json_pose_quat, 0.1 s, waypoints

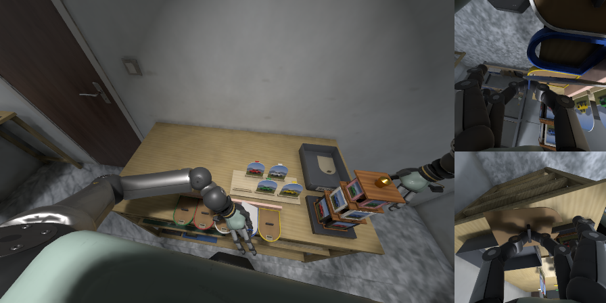R 552 -591 131, 4 25 -97, -99 16 0, 0, tips 0 -11 143, 23 77 146, 0 7 147, -23 77 145. L 295 -45 83, -11 -59 -80, 99 -1 -13, 0, tips 0 7 144, 23 -77 145, 0 -9 146, -23 -79 145. Base. Head 11 50. Camera 131 13 744, 63 13 -77, 19 -98 0
{"right": {"position": [0.552, -0.591, 0.131], "rotation": [0.094, -0.643, 0.756, 0.082], "gripper": 0.000, "thumb": [0.000, -0.011, 0.143], "index": [0.023, 0.077, 0.146], "middle": [0.000, 0.007, 0.147], "ring": [-0.023, 0.077, 0.145]}, "left": {"position": [0.295, -0.045, 0.083], "rotation": [0.175, 0.658, 0.682, -0.265], "gripper": 0.000, "thumb": [0.000, 0.007, 0.144], "index": [0.023, -0.077, 0.145], "middle": [0.000, -0.009, 0.146], "ring": [-0.023, -0.079, 0.145]}, "base": [0.000, 0.000, 0.000], "head": [0.196, 0.872]}

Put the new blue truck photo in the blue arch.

{"right": {"position": [0.552, -0.591, 0.132], "thumb": [0.000, 0.002, 0.137], "index": [0.023, 0.077, 0.145], "middle": [0.000, -0.015, 0.135], "ring": [-0.023, 0.076, 0.145]}, "left": {"position": [0.295, -0.044, 0.060], "rotation": [0.175, 0.657, 0.684, -0.265], "thumb": [0.000, 0.000, 0.141], "middle": [0.000, 0.002, 0.140]}, "base": [0.000, 0.000, 0.001], "head": [0.190, 0.871]}
